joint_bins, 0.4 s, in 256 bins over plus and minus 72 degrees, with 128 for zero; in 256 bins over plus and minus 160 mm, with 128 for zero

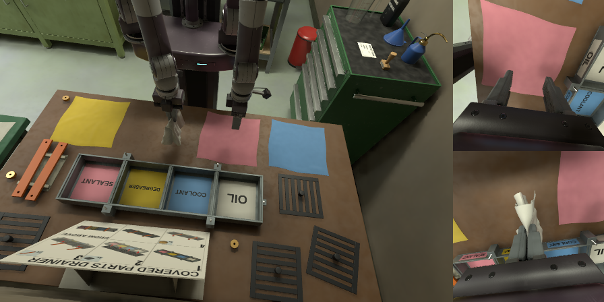R joints -30 23 24 103 0 29 30, 378 -5 150, 0 0 -100, 0 100 0, 6. L joints 8 14 29 119 1 19 -99, 350 230 145, 0 -1 -100, 100 1 0, 56. Torso joints 802. Base. Camera 912 189 812, -53 2 -85, -9 99 8

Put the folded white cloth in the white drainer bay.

128 128 128 128 128 128 128 14 128 128 128 128 128 128 128 152 128 133 213 128
